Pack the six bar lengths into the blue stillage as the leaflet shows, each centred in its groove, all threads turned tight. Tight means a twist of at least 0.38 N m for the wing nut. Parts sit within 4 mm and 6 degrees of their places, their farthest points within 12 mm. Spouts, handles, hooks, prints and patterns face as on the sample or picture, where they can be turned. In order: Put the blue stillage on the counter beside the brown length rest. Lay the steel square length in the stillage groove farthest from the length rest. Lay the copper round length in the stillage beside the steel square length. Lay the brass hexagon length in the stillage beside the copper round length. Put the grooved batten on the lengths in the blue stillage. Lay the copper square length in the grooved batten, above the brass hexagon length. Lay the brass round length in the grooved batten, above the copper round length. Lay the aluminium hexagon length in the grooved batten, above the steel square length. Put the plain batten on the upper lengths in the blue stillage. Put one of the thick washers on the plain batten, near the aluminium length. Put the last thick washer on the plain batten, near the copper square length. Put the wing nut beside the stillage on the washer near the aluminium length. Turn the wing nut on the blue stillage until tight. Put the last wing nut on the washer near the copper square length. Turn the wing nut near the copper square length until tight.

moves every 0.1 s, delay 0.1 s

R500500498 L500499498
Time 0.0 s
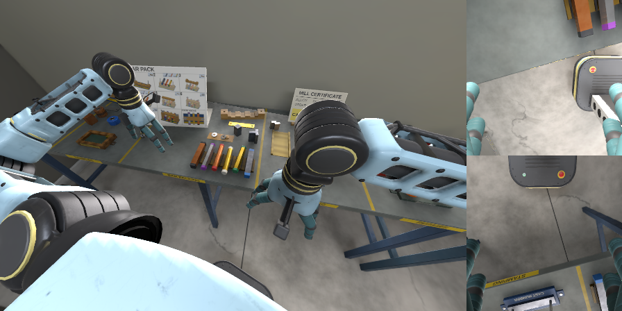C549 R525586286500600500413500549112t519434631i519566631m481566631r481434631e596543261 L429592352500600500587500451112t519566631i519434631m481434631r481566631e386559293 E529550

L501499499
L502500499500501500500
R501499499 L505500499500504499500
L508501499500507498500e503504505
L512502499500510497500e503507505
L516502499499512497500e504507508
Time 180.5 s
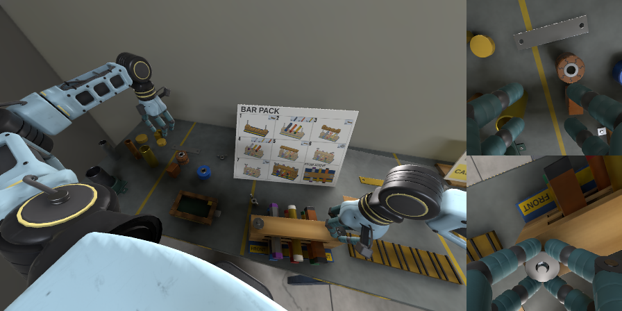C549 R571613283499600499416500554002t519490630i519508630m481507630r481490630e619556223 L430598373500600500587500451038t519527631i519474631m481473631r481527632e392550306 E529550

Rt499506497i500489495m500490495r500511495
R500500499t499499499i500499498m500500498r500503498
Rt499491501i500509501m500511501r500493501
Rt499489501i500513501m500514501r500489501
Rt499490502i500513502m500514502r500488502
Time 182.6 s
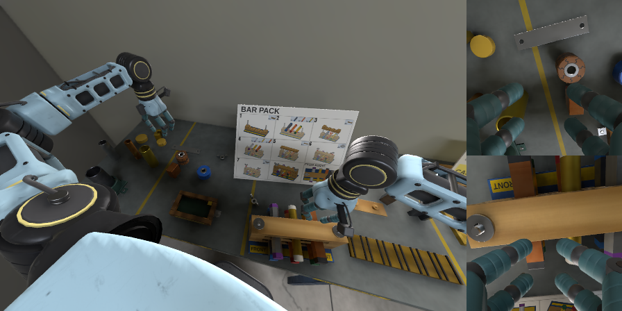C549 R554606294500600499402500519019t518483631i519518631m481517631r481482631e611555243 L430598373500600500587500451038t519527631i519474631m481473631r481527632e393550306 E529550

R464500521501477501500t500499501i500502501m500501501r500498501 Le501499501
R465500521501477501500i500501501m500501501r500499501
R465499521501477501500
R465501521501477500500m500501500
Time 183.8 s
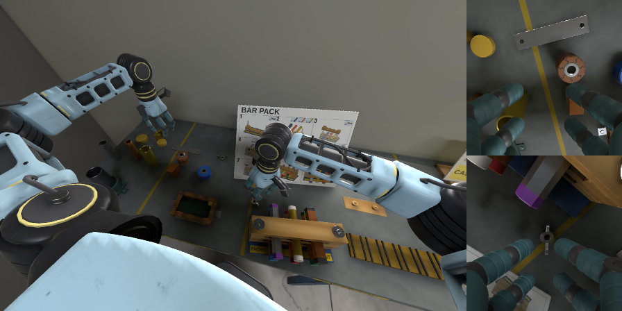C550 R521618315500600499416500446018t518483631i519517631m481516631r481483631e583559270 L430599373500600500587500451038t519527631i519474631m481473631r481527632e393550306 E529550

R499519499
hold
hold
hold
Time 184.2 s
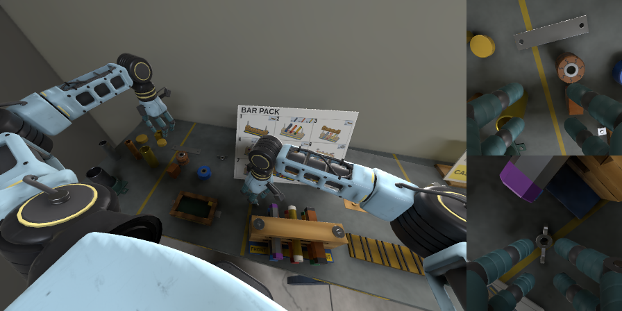C550 R519626316500600500418500442018t518483631i519517631m481516631r481483631e580563270 L430599373500600500587500451038t519527631i519474631m481473631r481527632e393550306 E529550

hold
R501506499500504500500
R501514498500508500500
R501523498500509501500
R501527498
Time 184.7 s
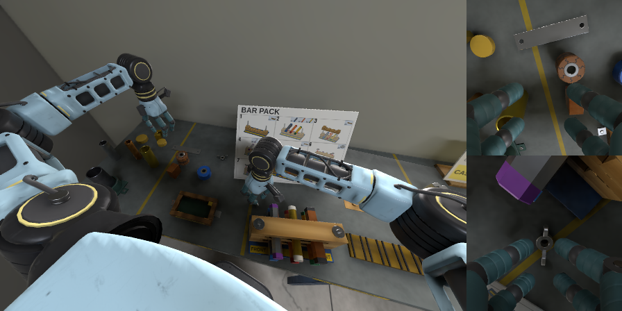C550 R519628316500600500416500445018t518483631i519517631m481516631r481483631e580564270 L430599373500600500587500451038t519527631i519474631m481473631r481527632e393550306 E529550

R501526498500504500500
R501521498
R500513498501501500500
hold
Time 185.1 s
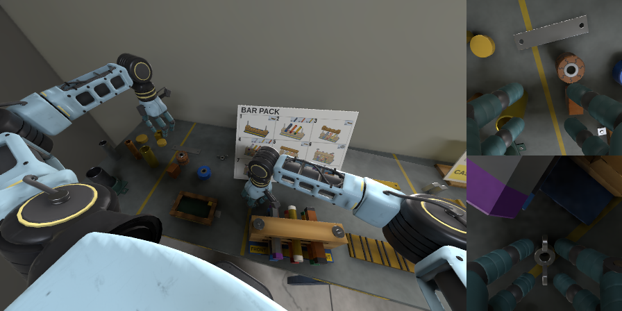C550 R519637316500600500413500450018t518483631i519517631m481516631r481483631e579568270 L430599373500600500587500451038t519527631i519474631m481473631r481527632e393550306 E529550

hold
Rt500506500i500495500m500495500r500506500
hold
Rt500506500i500495500m500495500r500506500
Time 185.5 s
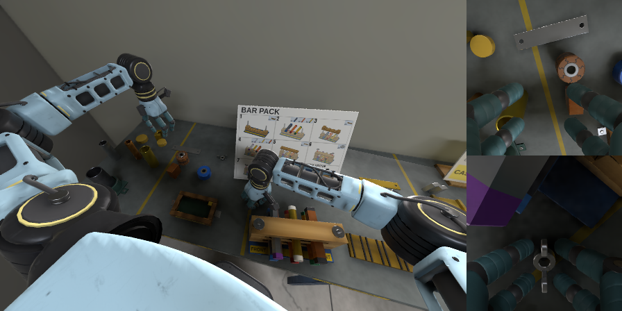C550 R519638316500600500413500451016t518484632i519516631m481516631r481484631e579569269 L430599373500600500587500451038t519527631i519474631m481473631r481527632e393550306 E529550

Rt500506500i500495500m500495500r500506500
Rt500506500i500495500m500495500r500506500
Rt500506500i500495500m500495500r500506500
Rt500506497i500491496m500492496r500509496
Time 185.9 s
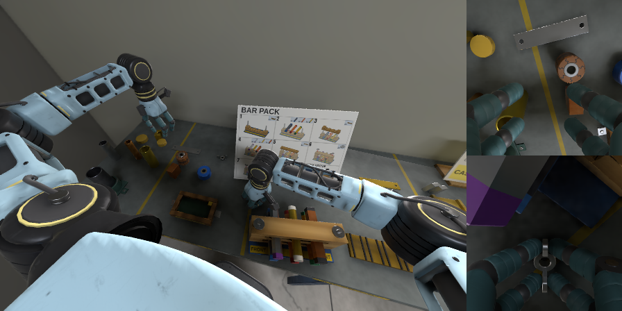C550 R519638316500600500413500451003t518492632i519511632m481510631r481491632e579569269 L430599373500600500587500451038t519527631i519474631m481473631r481527632e393550306 E529550

Rt500518489i500472483m500474484r500526483
Rt500528480i500459467m500460468r500539467
Rt500530478i500457462m500458463r500542462
Rr500541463
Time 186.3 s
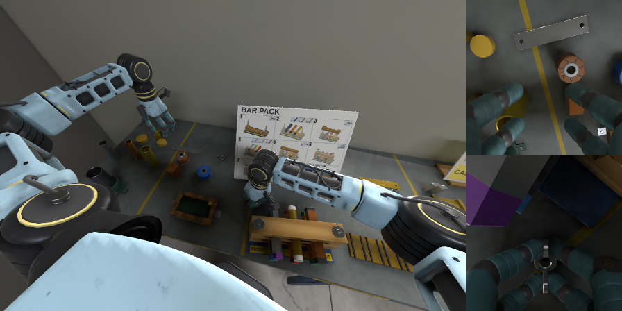C550 R519638316500600500413500451000t518494630i519509631m481508631r481494631e579569269 L430599373500600500587500451038t519527631i519474631m481473631r481527632e393550306 E529550

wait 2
R501487499
R501474499e502485503
R501457498
R500446496
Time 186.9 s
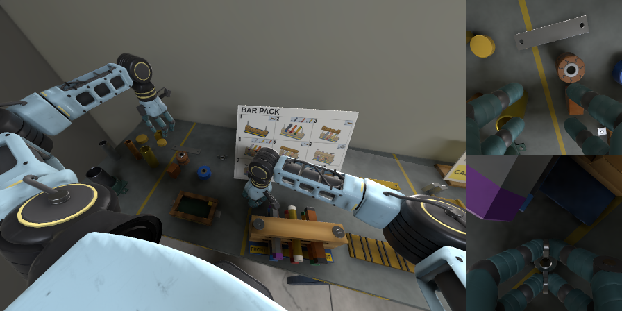C550 R519635316500600500413500451000t518495630i519509631m481508630r481494631e580568269 L430599373500600500587500451038t519527631i519474631m481473631r481527632e393550306 E529550

R499439491
R499438483499501500500
R498445471499502500500
R497455458499504500500
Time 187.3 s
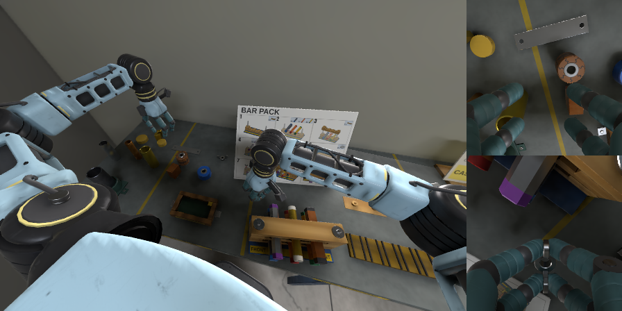C550 R519617314499600501413500451000t518495630i519509631m481508630r481494631e583559270 L430599373500600500587500451038t519527631i519474631m481473631r481527632e393550306 E529550

R496471447500504499500e515486493
R496486442500505499500
R497497447499504499500
R498501458499503500500
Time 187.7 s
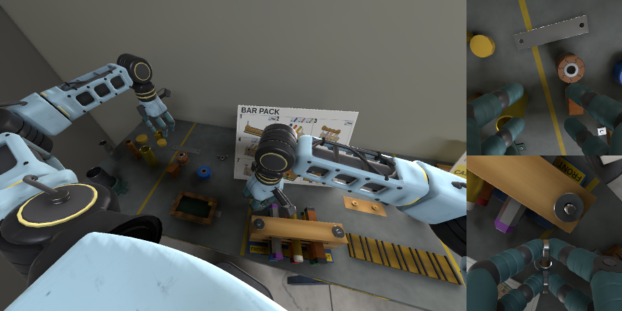C549 R517605299500600501411501455000t518495630i519509631m481508630r481494631e588554267 L430599373500600500587500451038t519527631i519474631m481473631r481527632e393550306 E529550

R499502473
R499501486499501500500
R500501494
hold
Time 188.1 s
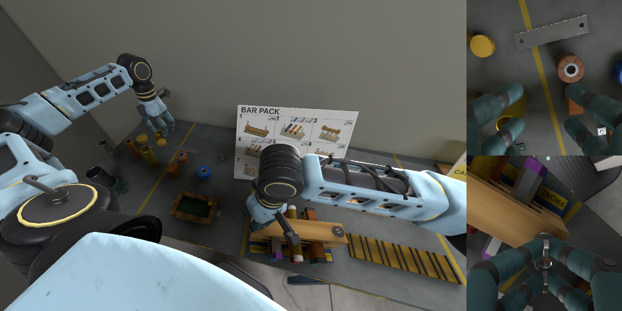C549 R517605289500600501410500457000t518495630i519509631m481508630r481494631e590554266 L430599373500600500587500451038t519527631i519474631m481473631r481527632e393550306 E529550

hold
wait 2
R502503499
R502506499499500501500t500528480i500457462m500458463
R502508499
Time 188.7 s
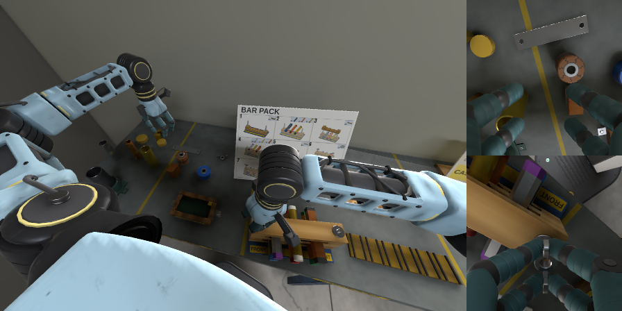C549 R517606288500600500410500457000t518495630i519509631m481508630r481494631e590555266 L430599373500600500587500451038t519527631i519474631m481473631r481527632e393550306 E529550

R502508499
R501507499
R501506498
R500504498
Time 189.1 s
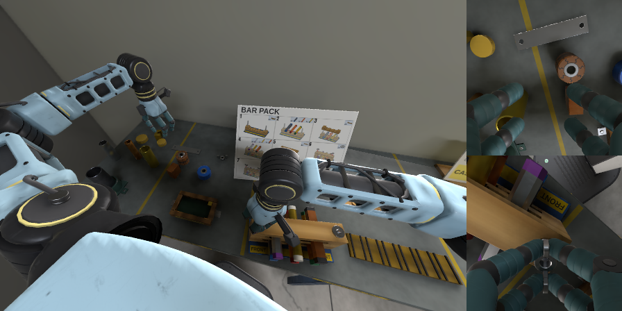C549 R517608288499600499410499457000t518495630i519509631m481508630r481494631e591556265 L430599373500600500587500451038t519527631i519474631m481473631r481527632e393550306 E529550

hold
hold
R501503499500522499500
R501503499500544499500
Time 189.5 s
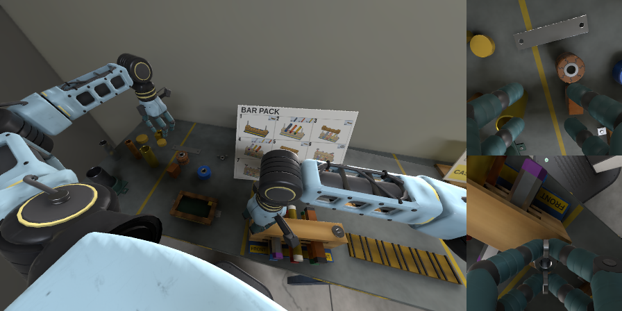C549 R517609289499600500409499458000t518495630i519508631m481508630r481494630e591557266 L430599373500600500587500451038t519527631i519474631m481473631r481527632e393550306 E529550

R500503499500561499500
R501503499500567500500
R501503499500569500500e499504500
R501503499500569500500
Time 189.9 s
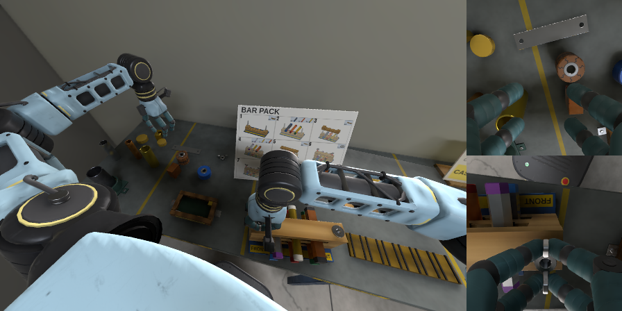C549 R517609289500600500402500522000t518495630i519508631m481508630r481494630e591558266 L430599373500600500587500451038t519527631i519474631m481473631r481527632e393550307 E529550

R501503499500569500500
R501503499500566500500t500522486i500465473m500465474r500533475
R501503499500548500500t500508496i500486493m500487493r500513493
Rt500499500i500501500m500501500r500499500
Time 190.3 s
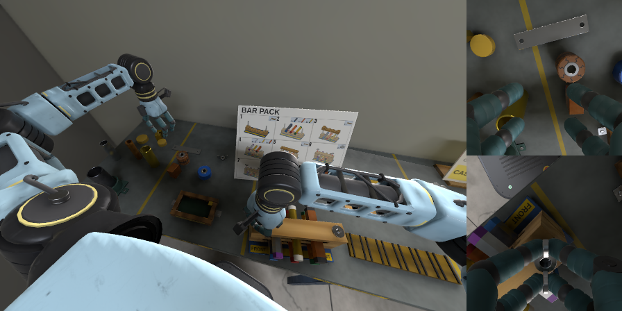C549 R517609288500600501445500583000t518494630i519508631m481508630r481494630e591559266 L431599373500600500587500451038t519527631i519474631m481473631r481527632e393550307 E529550

R502503499499510500500t500497500i500503500m500503500r500497500
Rt500496500i500505500m500505500r500495500
Rt500484500i500515500m500515500r500484500
Rt500484500m500515500
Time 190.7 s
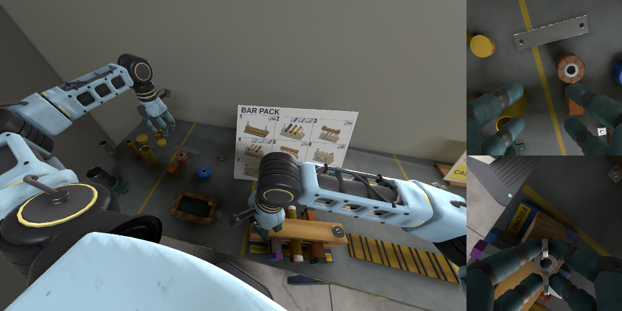C549 R517610288500600500457500590007t518490631i519513631m481513631r481490631e590560265 L430599373500600500587500451038t519527631i519474631m481473631r481527632e393550306 E529550

Rt500489500i500509500m500509500r500489500
R500499498501500500500t500497500i500503500m500502500r500496500
hold
hold
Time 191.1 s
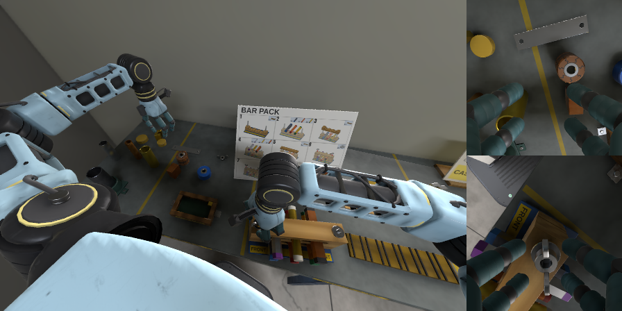C549 R517610288500600500458500591031t518476631i519524631m481524631r481477631e590560265 L430599373500600500587500451038t519527631i519474631m481473631r481527632e393550306 E529550

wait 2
R499487499t500494500i500506500m500506500r500493500
R498476500499500501500t500485500i500514500m500515500r500485500
R496475501497500506500
R494484501494500512500e507502495
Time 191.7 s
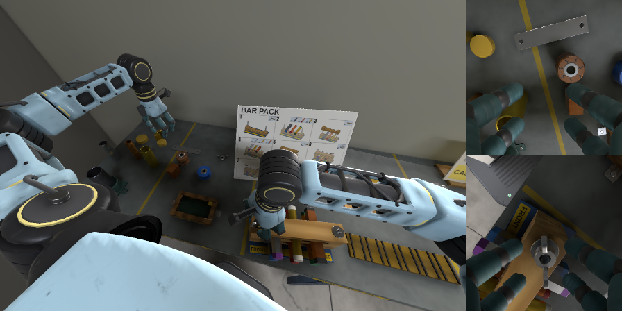C549 R517607288500600500458500591041t518471631i519528631m481528631r481472631e590559266 L430599373500600500587500451038t519527631i519474631m481473631r481527632e393550306 E529550

R493492501493500516500
R492496501492500518500i500502500
R492496501491500519500
R492498501491500519500
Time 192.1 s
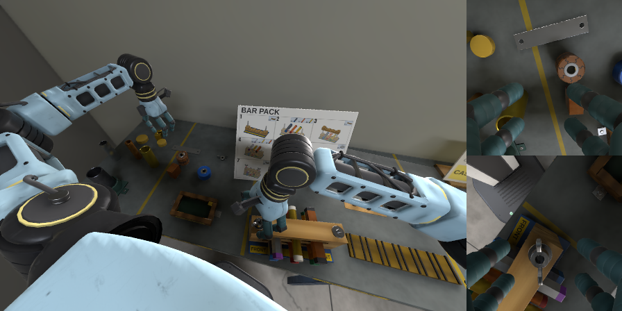C549 R514603289485599493458500591059t518462631i519537631m481538631r481463631e593561264 L430599373500600500587500451038t519527631i519474631m481473631r481527632e393550306 E529550

R494501501491500519500
R496506500492500517500
R497511499494500512500
R494514498
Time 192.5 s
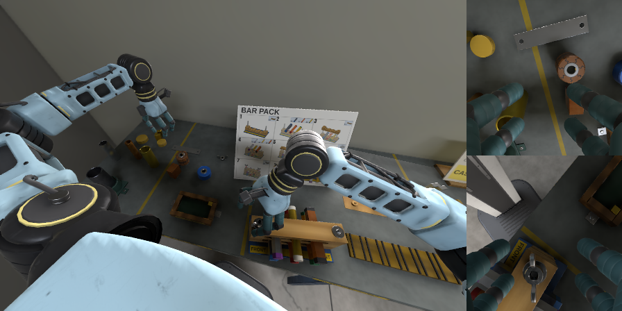C549 R511603289464592483458500591059t518462631i519537631m481538631r481463631e595568260 L430599373500600500587500451038t519527631i519474631m481473631r481527632e393550306 E529550

R488511498499498503500
R481506499500496501500
R479502504501494500500
R480500510501493500500
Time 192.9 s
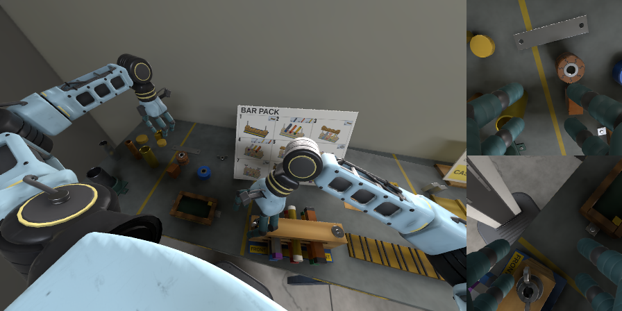C549 R508606289459589480456500590059t518462631i519537631m481538631r481463631e594572260 L430599373500600500587500451038t519527631i519474631m481473631r481527632e392550306 E529550

R486500516501493500500
R491500519500493500500
R499500520500493500500
R506500520500493500500r500504500
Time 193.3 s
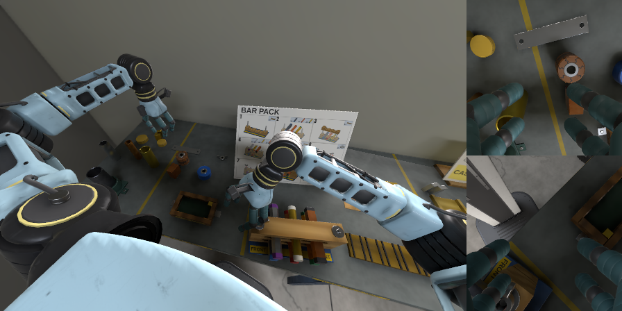C549 R503607294461589477449500586059t518462631i519537631m481538631r481459631e587571265 L430599373500600500587500451038t519527631i519474631m481473631r481527632e393550306 E529550

R513500516501493500500
R519500512501493500500r500505500
R523500504501493500500r500505500
R524500497501493500500
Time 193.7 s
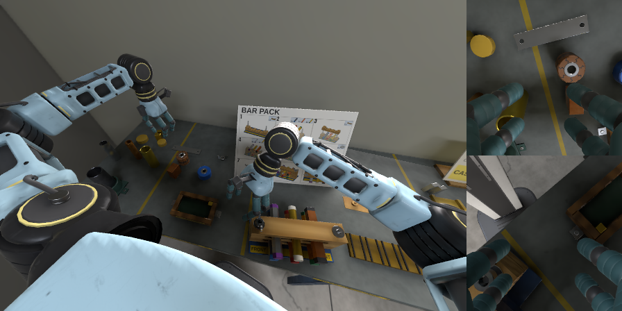C549 R506607300463589473442501582059t518462631i519537631m481538631r481462631e585570266 L431599373500600500587500451038t519527631i519474631m481473631r481527632e393550306 E529550

R522500488500493500500
R518500481500493500500r500498501
R512500476500493500500r500496501
R506500473500493500500r500495501
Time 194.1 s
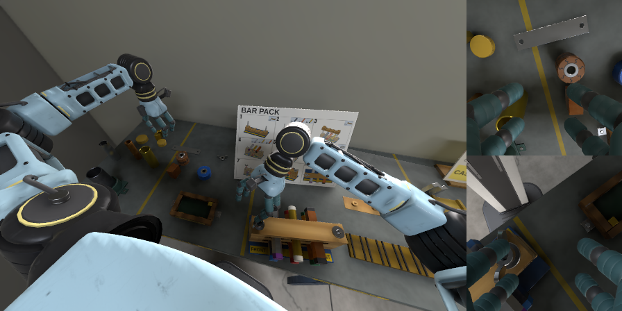C550 R513607298465589471436500577059t518462631i519537631m481538631r481467631e589570263 L430599373500600500587500451038t519527631i519474631m481473631r481527632e393550306 E529550

R498500472500493500500r500494500e506500496
R492500473500493500500r500493500
R485499477500493500500r500492500
R479499482499493500500r500493500
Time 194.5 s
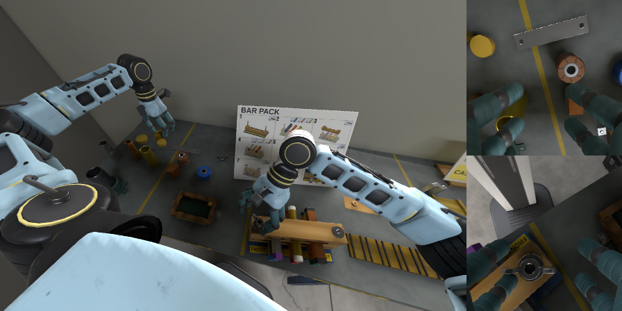C550 R513607289468589469430500571059t518462631i519537631m481538631r481465631e592570261 L430599373500600500587500451038t519527631i519474631m481473631r481527632e392550306 E529550

R475499490499493500500
R475500497499493500500
R477500505500493500500r500501500
R480500511501493501500r500503500
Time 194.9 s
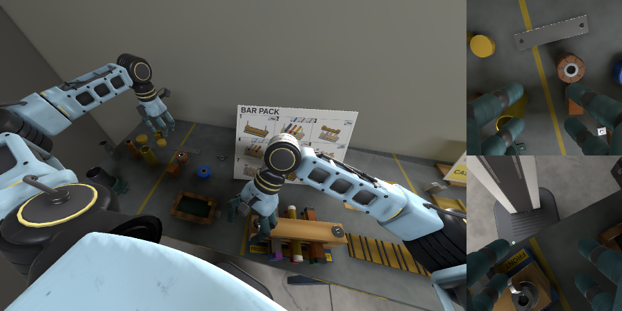C549 R506607286471589465424501565059t518462631i519537631m481538631r481456631e586570265 L430599373500600500587500451038t519527631i519474631m481473631r481527632e393550306 E529550

R486500516501494501500r500505500
R493500519501493501500r500506500
R501500520500493500500r500507500
R507500520500493500500r500508500
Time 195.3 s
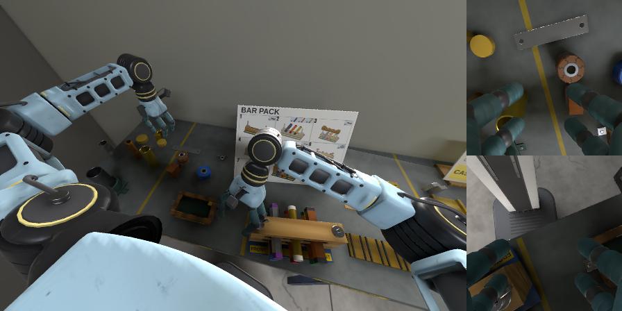C549 R501607290473589463419500559059t518462631i519537631m481538631r481456631e579569269 L430599373500600500587500451038t519527631i519474631m481473631r481527632e393550306 E529550

R514500516501493500500r500509500
R520500511501493500500
R524500503501493500500r500504500
R525500495500493500500r500501500
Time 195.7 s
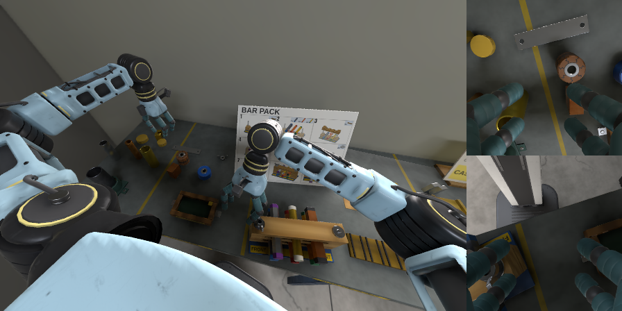C550 R504607296476589461415500552059t518462631i519537631m481538631r481466631e578568270 L431599373500600500587500451038t519527631i519474631m481473631r481527632e393550306 E529550

R523500487500493500500r500497500
R519500481500493500500r500495500
R513500476500493500500r500493500
R507500473500493500500r500492500
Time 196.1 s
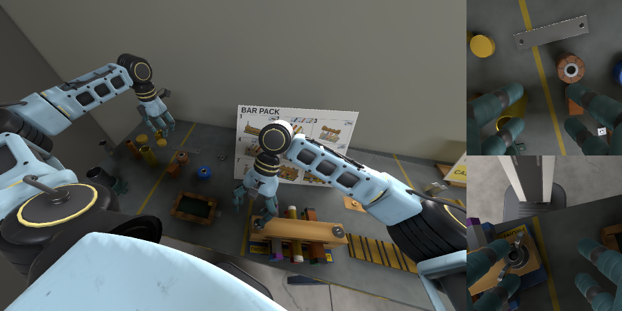C550 R512607294479589460411500545059t518462631i519537631m481538631r481469631e583568268 L430599373500600500587500451038t519527631i519474631m481473631r481527632e393550306 E529550

R499500473500493500500r500491500
R492500475500493500500r500492500e499499501
R491499482r500494500e496498503
R494499490r500496501
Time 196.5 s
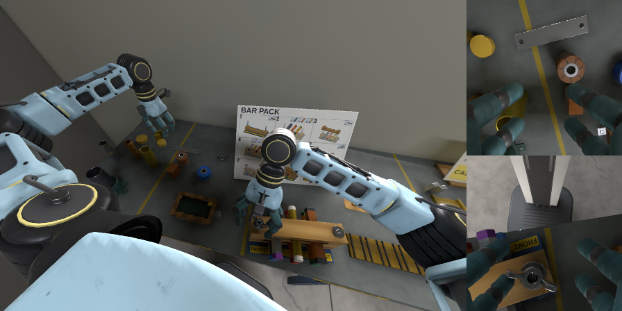C550 R512607285483589459407500538059t518462631i519537631m481538631r481462631e585570266 L430599373500600500587500451038t519527631i519474631m481473631r481527632e392550306 E529550

hold
Rr500500501
Rr500502500
Rr500503500
R496500496500499500500r500504500
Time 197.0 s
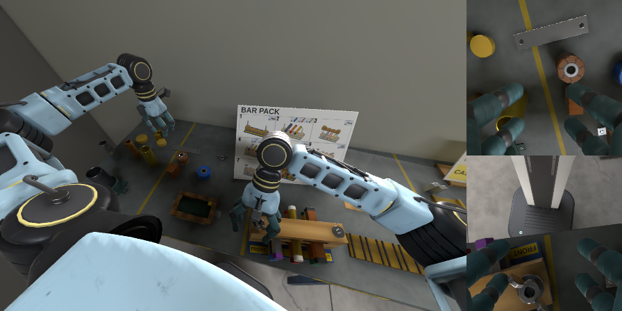C550 R511607283484589458407500536059t518462631i519537631m481538631r481457631e585569267 L430599373500600500587500451038t519527631i519474631m481473631r481527632e393550306 E529550

R489500492500497500500r500505500
R482500491500494500500
R478500494500493500500r500506500
R477500500500493500500r500506500e476495512
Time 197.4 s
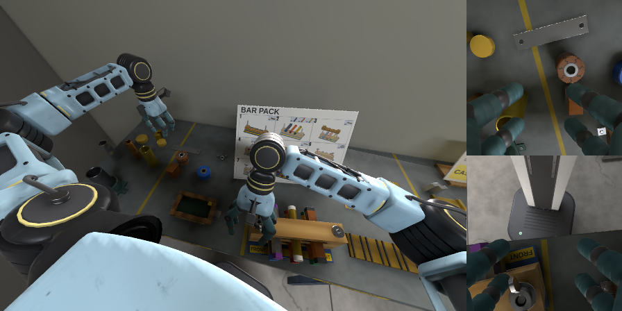C550 R507607282486589457405500532059t518462631i519537631m481538631r481459631e582569268 L430599373500600500587500451038t519527631i519474631m481473631r481527632e392550306 E529550

R479500507500493500500e478487512
R484500513500493500500r500506500e478483512
R491499518500493500500
R498499520501493501500r500506499
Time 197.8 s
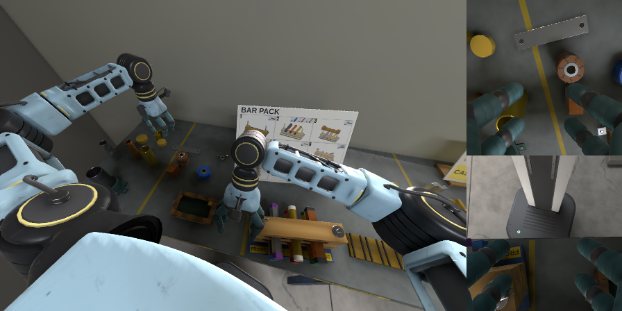C549 R501607285489589456403501524059t518462631i519537631m481538631r481461631e575566272 L430599373500600500587500451038t519527631i519474631m481473631r481527632e393550306 E529550

R506500520501493501500
R513500518501493501500e498487503
R519500513500493500500r500501500e504485501
R523500506500493500500r500498500e508487500
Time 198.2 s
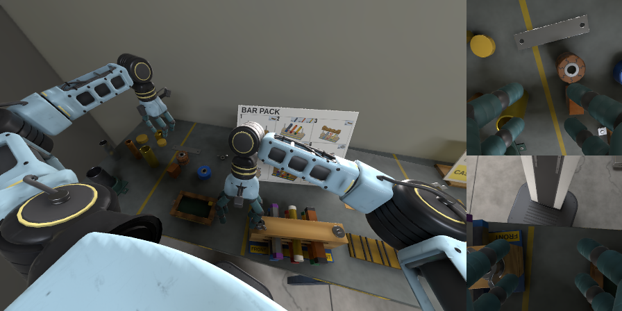C550 R503607291492589455401500516059t518462631i519537631m481538631r481468630e571563274 L431599373500600500587500451038t519527631i519474631m481473631r481527632e393550306 E529550

R525500499501493500500r500496501
R525500491501493500500r500495501e519494494
R522500484501493500500r500493501e519491494
R517500478500493500500r500493501e516490495
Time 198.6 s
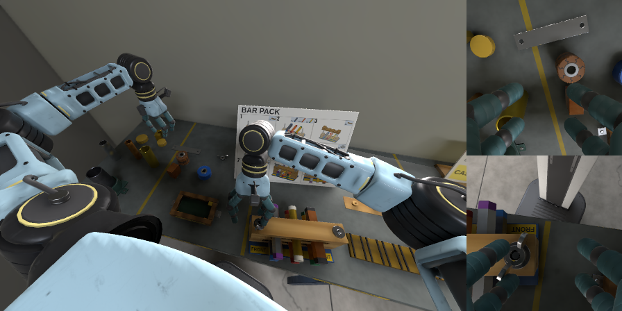C550 R511607291496589455400500508059t518462631i519537631m481538631r481468631e576560273 L431599373500600500587500451038t519527631i519474631m481473631r481527632e393550306 E529550

R511500474499493500500r500492500e512492496
R504499472499493500500r500492500
R496499472499493499500r500494500
R489500475500494499500r500496500
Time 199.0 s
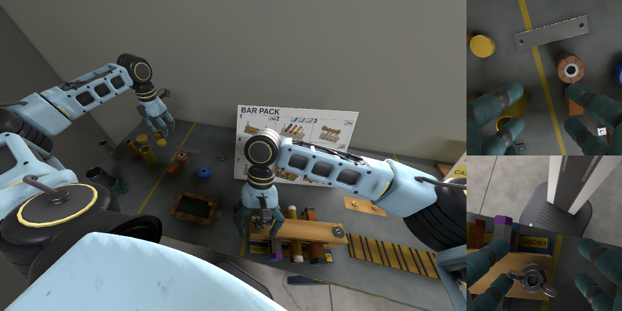C550 R514607283499589455400500500059t518462631i519537631m481538631r481461631e581557271 L430599373500600500587500451038t519527631i519474631m481473631r481527632e393550306 E529550

R482500480500494500500
R479500487500494500500r500501500
R477500494500493501500r500503500
R478500501500493500500r500505500
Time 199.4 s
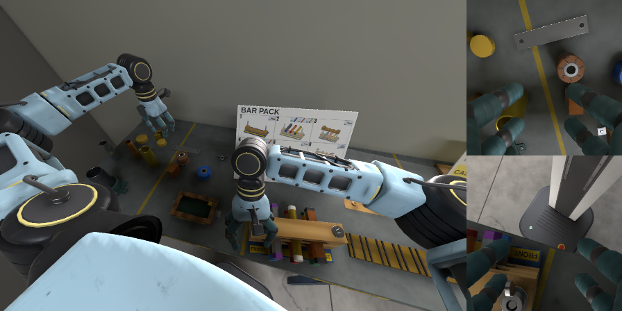C549 R508607278504589455400500493059t518462631i519537631m481538631r481456631e578557272 L430599373500600500587500451038t519527631i519474631m481473631r481527632e393550306 E529550

R480500508500493500500r500506500
R485499514500493500500r500507500
R491500519500493501500r500508500
R499500521500493501500r500508500e485494504
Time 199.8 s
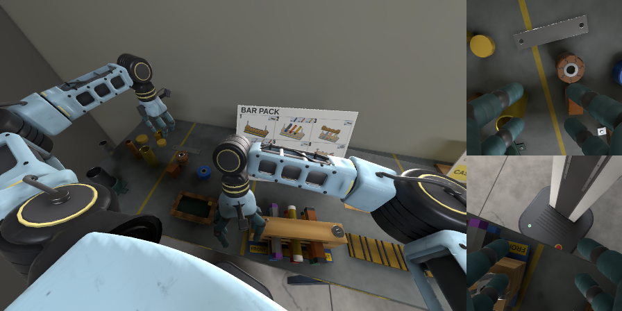C549 R502607281507589455401501485059t518462631i519537631m481538631r481458631e569557275 L430599373500600500587500451038t519527631i519474631m481473631r481527632e393550306 E529550

R507500520500493501500r500507500e491487503
R514500517501493500500e499484501
R520500513501493500500r500500501e506488499
R524500506501493500500r500497500e511493498
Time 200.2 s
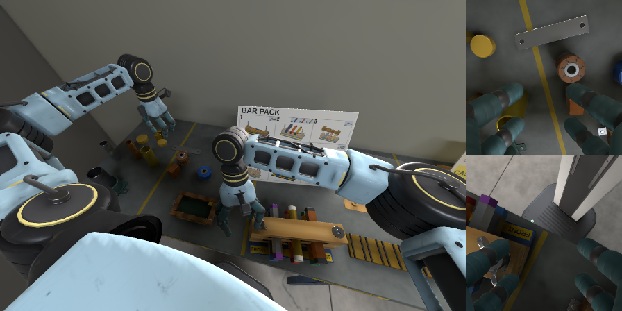C550 R504608287510589455403500477059t518462631i519537631m481538631r481468631e567554276 L431600373500600500587500451038t519527631i519474631m481473631r481527632e393550306 E529550

R526500499500493500500r500495500e517493496
R526500491500493500500r500494500e518487495
R523500484500493500500r500492500e517484495
R518499479500493500500r500491500e516490495
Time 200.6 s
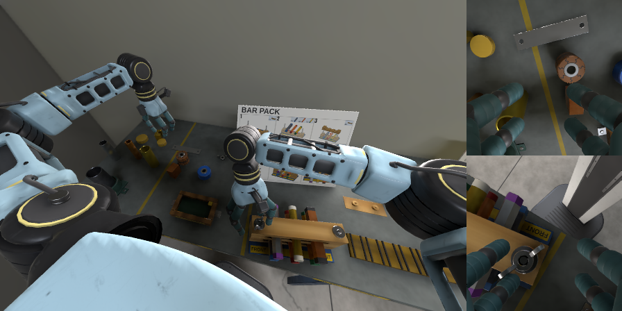C550 R512607287514589457405500469059t518462631i519537631m481538631r481468631e571551275 L431599373500600500587500451038t519527631i519474631m481473631r481527632e393550306 E529550

R512499474500493500500r500491500e512495496
R504499473500493500500r500493500e506499498
R496500474500493499500e497500501
R492500480500495499500r500498501e494500502
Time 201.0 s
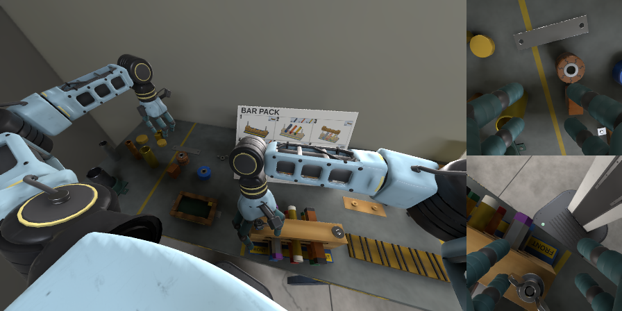C550 R516608280517589459408500461059t518462631i519537631m481538631r481458631e576548273 L430599373500600500587500451038t519527631i519474631m481473631r481527632e393550306 E529550

R493499487r500501501
R497494495r500504501
R501486500r500506500
R504484505503500502500t500512500i500488500m500488500r500499500
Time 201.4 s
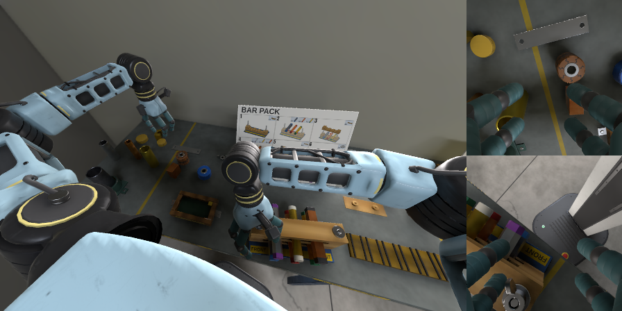C550 R514606276520589459409501458059t518462631i519537631m481538631r481456631e575548273 L430599373500600500587500451038t519527631i519474631m481473631r481527632e393550306 E529550

R504489510509499505500
R505496515514499507500t500512500i500488500m500488500r500497500
R505500517517500508500t500512500i500487500m500488500
R506502517518500509500t500512500i500488500m500488500
